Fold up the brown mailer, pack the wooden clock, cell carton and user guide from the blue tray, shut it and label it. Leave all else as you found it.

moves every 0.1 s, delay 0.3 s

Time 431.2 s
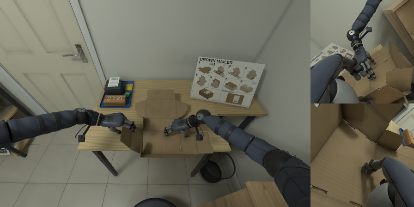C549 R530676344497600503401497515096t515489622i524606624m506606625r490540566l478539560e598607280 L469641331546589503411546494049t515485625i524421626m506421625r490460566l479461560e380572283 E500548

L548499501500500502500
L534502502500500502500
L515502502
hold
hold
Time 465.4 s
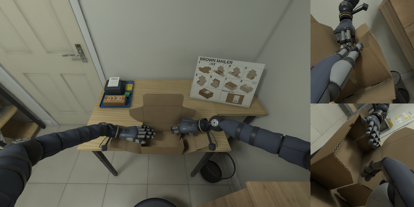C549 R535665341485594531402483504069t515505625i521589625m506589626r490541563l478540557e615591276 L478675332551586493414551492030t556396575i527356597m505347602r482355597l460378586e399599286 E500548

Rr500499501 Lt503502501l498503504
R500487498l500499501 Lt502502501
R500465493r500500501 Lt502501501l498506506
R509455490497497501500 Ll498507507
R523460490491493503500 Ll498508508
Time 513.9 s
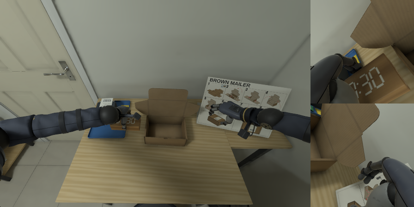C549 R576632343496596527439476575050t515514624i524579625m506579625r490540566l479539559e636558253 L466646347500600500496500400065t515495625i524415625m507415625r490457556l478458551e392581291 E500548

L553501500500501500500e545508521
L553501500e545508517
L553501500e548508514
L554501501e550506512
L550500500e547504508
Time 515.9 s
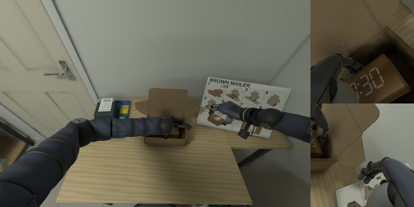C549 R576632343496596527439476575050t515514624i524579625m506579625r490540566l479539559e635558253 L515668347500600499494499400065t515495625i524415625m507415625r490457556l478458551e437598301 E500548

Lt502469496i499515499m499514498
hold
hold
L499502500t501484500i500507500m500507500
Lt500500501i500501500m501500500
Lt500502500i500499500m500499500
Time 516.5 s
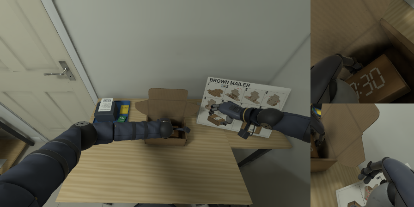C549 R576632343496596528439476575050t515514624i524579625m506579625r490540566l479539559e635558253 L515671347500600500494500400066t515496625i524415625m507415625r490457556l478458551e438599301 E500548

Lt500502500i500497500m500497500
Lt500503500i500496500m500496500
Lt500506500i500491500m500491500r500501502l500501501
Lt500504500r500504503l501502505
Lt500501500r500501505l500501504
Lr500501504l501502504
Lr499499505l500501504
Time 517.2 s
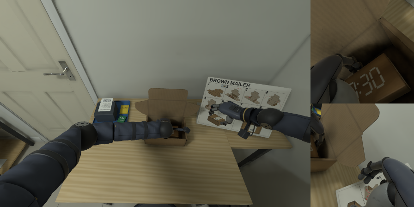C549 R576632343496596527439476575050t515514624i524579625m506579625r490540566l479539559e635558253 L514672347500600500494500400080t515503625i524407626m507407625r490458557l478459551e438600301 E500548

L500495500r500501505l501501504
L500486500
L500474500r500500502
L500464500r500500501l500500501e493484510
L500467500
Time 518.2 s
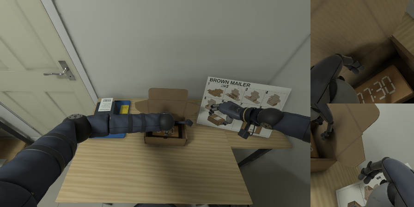C549 R576631343496596527439476575050t515514624i524579625m506579625r490540566l479539559e635558253 L515657347500600500494500400083t515502625i524405625m507404625r490460566l479461560e435593304 E500548

L489472500500503501500t500510498i499492499m499489500
L476468499501507502500
L461480499501512504500i500495499m500495500e457480500
L450493499501515505500e449480494
L447497499500516505500m500499500e447481489
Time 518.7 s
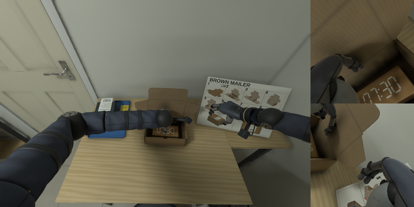C549 R576631343495596527439476575050t515514624i524579625m506579625r490540566l479539559e635558253 L511650347499600500491500400096t515511623i523398625m506396625r490460566l479461560e432591305 E500548

L447499498500516505500m500501500e448482484
L448498499501516505500e451481481
L448498499501516505500e454481478
L448498498501516505500e457479476
L448499499501516505500e461478475
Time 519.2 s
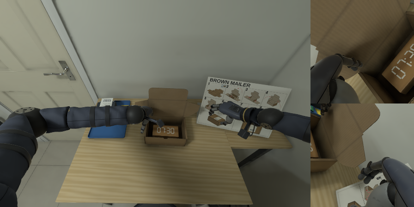C549 R576632343496596528439476575050t515514624i524579625m506579625r490540566l479539559e636558253 L482646346490599504461500408096t515512623i524394624m506393625r490460566l479461560e401579299 E500548

L448498501501516505500e466478475
L452498505500517505500e473477479
L459498510500518505500
L465499516501518505500
L470499520501517505500
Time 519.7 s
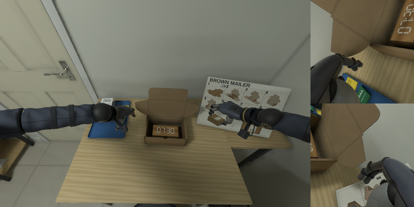C549 R576632343496596527439476575050t515514624i524579625m506579625r490540566l479539559e636558253 L455645347483598511435497424096t515512623i524394624m506394625r490460566l479461560e382568286 E500548

L474499523501517506500
L477499525502518506500
L478499526502518506500
L478498526501518505500
L478498526501518505500
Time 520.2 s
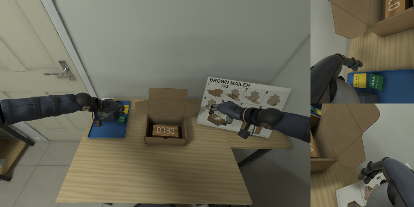C549 R576632343496596528439476575050t515514624i524579625m506579625r490540566l479539559e635558253 L438644358478596519415491449096t515512623i524394624m506394625r490460566l479461560e380559286 E500548

L478500525501518505500
L479506525501517505500
L480516525502515505500
L486519518502510503500
L493511508
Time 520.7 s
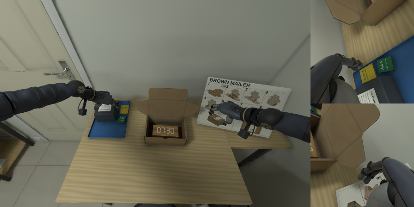C549 R576632343496596528439476575050t515514624i524579625m506579625r490540566l479539559e636558253 L426645373477593528404483478096t515512623i524394624m506394625r490460566l479461560e385563290 E500548

L498502502500501501500
hold
hold
Lt500501500i500499500
Lt500506498i500492497m500496498r500501505l500500501
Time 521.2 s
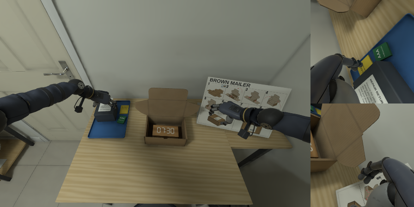C549 R576632343496596528439476575050t515514624i524579625m506579625r490540566l479539559e636558253 L423649378477592531403480487096t515512623i524394624m506394625r490460566l479461560e389569293 E500548

Lt498514493i499482490m499487493r498491529l500500515
Lt501520487i498479485m498480487r495457548l497479540
Lt501517487i498483487m498481486r494419535l492437538
Lt501510490i499490490m499489490r496425511l490417508
Li499496495m500495495r502456493l494438487
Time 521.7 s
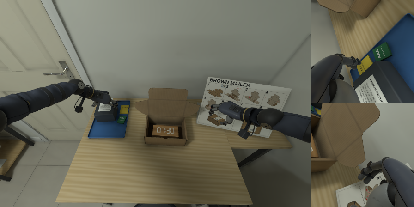C549 R576632343496596527439476575050t515514624i524579625m506579625r490540566l479539559e636558253 L423650377477592531403480486096t514522619i523384620m506385621r490458585l479463569e389569293 E500548

Lt497502498m500498498r503483492l499474484
Lt500501499i500500499r503490495l500492492
L498508502l500496495
L496524505
L494535508e518522508
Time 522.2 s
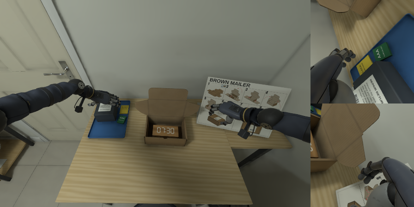C549 R576632343496596527439476575050t515514624i524579625m506579625r490540566l479539559e635558253 L423650377477592531403480487096t514536607i521371607m504370608r487373606l470378587e389568293 E500548

L493535511e523523509
L494528510e522521508
L497523505e518518505
L498516502501500500500e512512503
L499508500
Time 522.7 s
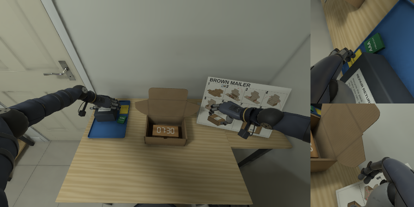C549 R576632343496596527439476575050t515514624i524579625m506579625r490540566l479539559e636558253 L420665381477592531403480487096t515537606i521370607m504370608r488369605l470376585e398579297 E500548

hold
hold
Lt502499501
Lt501495505i500505504m500505504r500506505l502505506
hold
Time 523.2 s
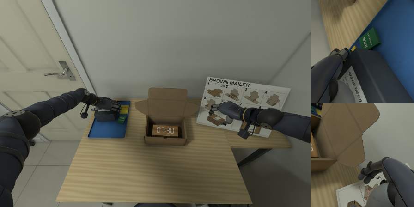C549 R576632343496596528439475575050t515514624i524579625m506579625r490540566l479539559e635558254 L419667383475591532403479486096t514537606i521370607m504370608r488369605l470376585e401581299 E500548

Lt500499500i500504504m500505504r500506505l502505505
Li500503503m500504504r500506504l501505505
Lt501500500i500499499m500504504r500505504l500504504
Lm500505504r500505504l500504503
Lm500505504r500505503l500505504
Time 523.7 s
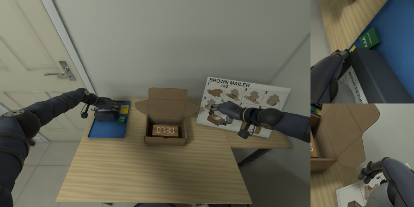C549 R576632343495596528439475575050t515514624i524579625m506579625r490540566l479539559e635558254 L419667383475591532403478486096t514537605i521375611m504376613r488376611l472382592e401581299 E500548

Lm500505504r500505504l500505504
Li500499499m500505503r499505503l500505504
Lm500506503r499505503l500505504
Lm500506503r500506503l501500500
Li500499499m500505503
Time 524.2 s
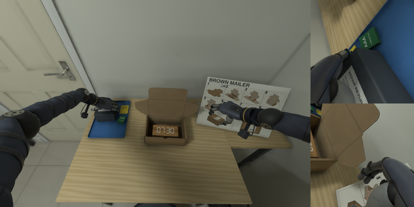C549 R576631343495596528439475575050t515514624i524579625m506579625r490540566l479539559e635558254 L419667383475591532403478486096t515537606i521374610m504382619r488384616l472389597e401581299 E500548

Lm500499500r500499500l500498498
Lt500495504i500501501m500500499r500495497
Ll500499499
Lm500502500r500498498l500499499
hold
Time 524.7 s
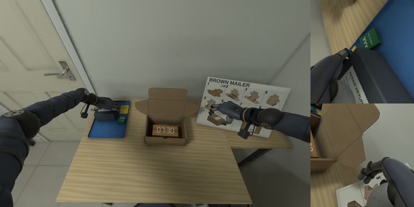C549 R576631343495596528439475575050t515514624i524579625m506579625r490540566l479539559e635558254 L419667383476591532403479486096t515537606i521372608m504386622r487387619l472388597e401581299 E500548

hold
L498500499498499495500t500498501m500501500
L496493498497497491500t501500500m500499500l500500501
L495488499497496489500t500502498i500498498m500498499r500498499l500498499
L494485498497496490500m500497498r500496498l500496497
L496489498498497492500m500497497r500496497l500496497
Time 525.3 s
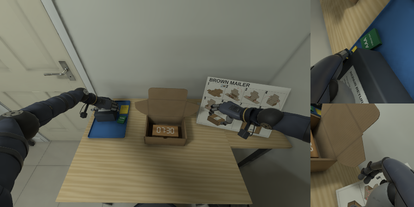C549 R576632343495596528439476575050t515514624i524579625m506579625r490540566l479539559e635558253 L419666382478593531403482485096t515536607i521374610m504386621r487384616l472388597e400581298 E500548

L498497498499498495500t501500500i500500501
Lt500499501i500501501r500499499
Lm500501500
R500500500
Lm500502501
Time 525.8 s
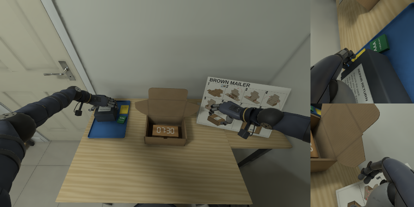C549 R576632343496596528439476575050t515514624i524579625m506579625r490540566l479539559e635558253 L418662381489596526402495480096t516537606i521372609m504381617r487379613l472384594e398581296 E500548

Lt493497503i502506506m500506506r498499501l493498498
Lt485485511i501506506r497495499
Lt487475514i501514508m500503505r498495499l495498498
Lt491476510i500518507m500499502r499494497
Lt500468507i500518506m500498501r499494497
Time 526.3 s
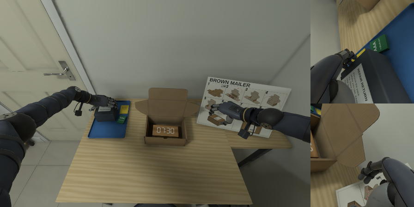C549 R576632343496596527439476575050t515514624i524579625m506579625r490540566l479539559e635558253 L418662381490596526402495480096t511535608i522376612m504381620r486378613l468383593e398581296 E500548

Lt499464505i500518505m500515503r499494497
Lt497463504i501518506m499518504
Lt497466504i501520506m499517504r500498499
hold
Lt500467505i500519506
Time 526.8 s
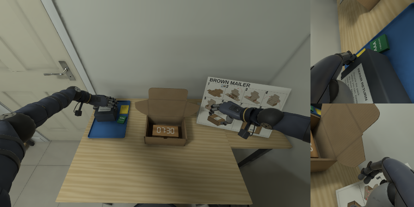C549 R576631343496596528439476575050t515514624i524579625m506579625r490540566l479539559e636558253 L418662381490596526402495480096t500513619i523384616m505381622r484367609l465382591e398581296 E500548

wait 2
L500495500
L500489499
L500483496
L501478494
R501498496500500500500 L502478495501500500500
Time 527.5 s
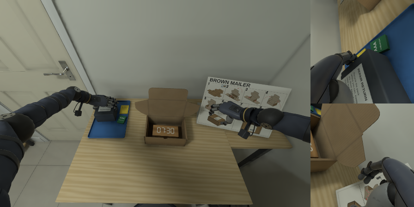C549 R576632343496596527439476575050t515514624i524579625m506579625r490540566l479539559e636558252 L418662380490596525402495480096t500512619i524384616m505381622r484367608l465382591e397581295 E500548

L503481498
L503481498
hold
hold
hold
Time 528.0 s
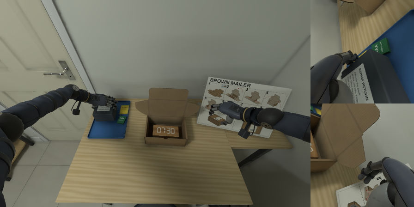C549 R576631342496596527439476575050t515514624i524579625m506579625r490540566l479539559e636558252 L418657378489596525402494480096t500512619i526384617m506381623r484367608l465382591e393577293 E500548

hold
hold
hold
hold
L501495495
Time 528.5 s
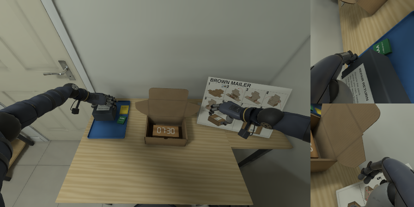C549 R576632342496596527439476575050t515514624i524579625m506579625r490540566l479539559e636558252 L418656378489596525402494480096t500512619i526384617m506381623r484367608l465382591e393577292 E500548

L501500492
L502502490
L502501492501500499500
L502499495
L501498497
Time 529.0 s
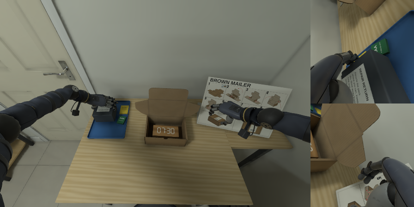C549 R576632342496596527439476575050t515514624i524579625m506579625r490540566l479539559e636558252 L418659376489596525402494480096t500512619i526385617m506381623r484367608l465382591e392578291 E500548

hold
L501494497
hold
hold
L500500498t500484504i499509503m498508502
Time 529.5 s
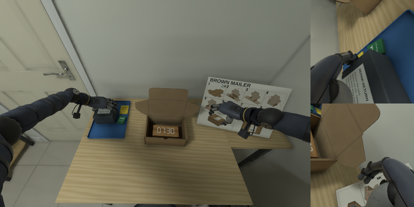C549 R576632342496596527439476575050t515514624i524579625m506579625r490540566l479539559e636558252 L418661376490596525402495480096t498512619i526385617m506381623r484367608l465382591e392580291 E500548

Lt501500500i500500501m501500500
Lt500502499i500498499m500498499r500499499l500499499
Lt500503499i500497498m500497498r500497497l499497497
Lt500503498i500496496m500496497r500496496l499496496
L500502498t503509495i499492493m499492492r501496494l500495495
L499505498500501499500t510515492i497491493m498489487r502500496l502496496
L498506499500502497500t512515493i496493495m498493490r502500498l503497496
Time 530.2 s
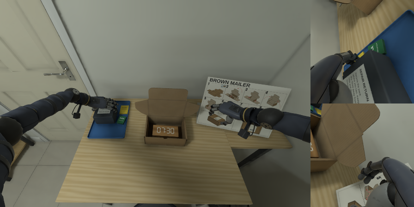C549 R576632343496596527439476575050t515514624i524579625m506579625r490540566l479539559e635558253 L418661377490596526402495480096t499515618i526382616m507379622r484366607l465381590e392580292 E500548

L497507500500503496500t511513494i497497498m498497494r502504501l503498497
L497507500500503497500t509509495i498499500m499501499r502505503l503500500
L497507500501502497500t505504497i499499500r501505503
L497505500501502497500r501503502
L498504499m500501500
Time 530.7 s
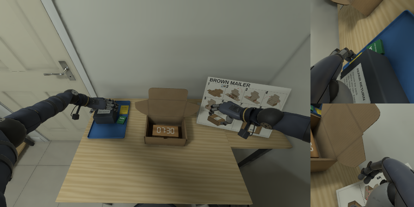C549 R576632343496596527439476575050t515514624i524579625m506579625r490540566l479539559e635558253 L417663376494596527402499482096t510532610i522372608m505369609r486364602l468375584e394583292 E500548

L500501500500501499500r500501500
hold
hold
Lt493497503i502506506m500506507r497503505l494503504
Lt485485509i501506506r497502504
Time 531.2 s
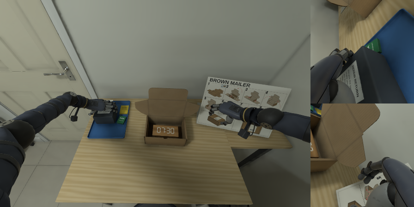C549 R576632343496596527439476575050t515514624i524579625m506579625r490540566l479539559e635558253 L416666376499596527401503486096t515535608i521371608m504371609r488370605l469376585e397586293 E500548

Lt486476513i502506506m499513507r497500503
Lt490477510i501507506m499516506r499496499
Lt498469510i500507506m498516506r499495498
Lt501452509i500517509m497518505r499494497
Lt497451508m497519504r499494496
